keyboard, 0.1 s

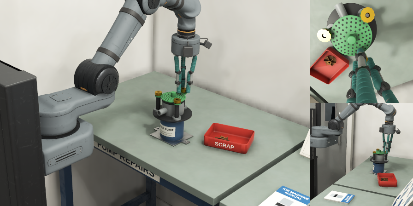R 118 733 1736, -1 100 0, -90 -1 43, 23. Base. Camera 912, 1 42 91, 100 -2 0

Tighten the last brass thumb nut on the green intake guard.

> q2 z11
